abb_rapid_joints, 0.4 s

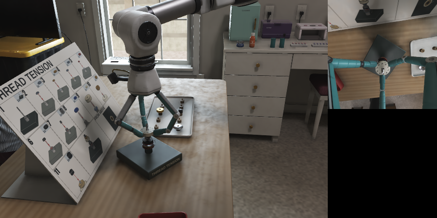R joints 76 24 -91 74 -101 80 -11, 570 -42 63, 0 0 -100, -48 -88 0, 32, tips 0 -22 167, 20 11 167, -19 11 167. Torso joints 471. Base. Camera 300 582 494, 30 -84 -45, -95 -32 -3
MoveAbsJ [76.3,24.4,-91.2,74.4,-100.6,80.2,-10.5], vmax, fine, tool0;
g_MoveTo 31.5;
Set_thumb [0.0,-22.1,166.7];
Set_index [19.6,11.4,167.0];
Set_middle [-18.8,10.9,167.1];
Set_torso [471.4];
Set_base [0.0,0.0,0.0];

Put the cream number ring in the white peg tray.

MoveAbsJ [78.3,25.2,-90.4,76.2,-99.4,82.3,-9.8], vmax, fine, tool0;
g_MoveTo 16.7;
Set_thumb [0.0,-14.9,163.7];
Set_index [11.9,7.2,163.5];
Set_middle [-10.8,6.3,163.7];
Set_base [0.1,0.0,0.0];
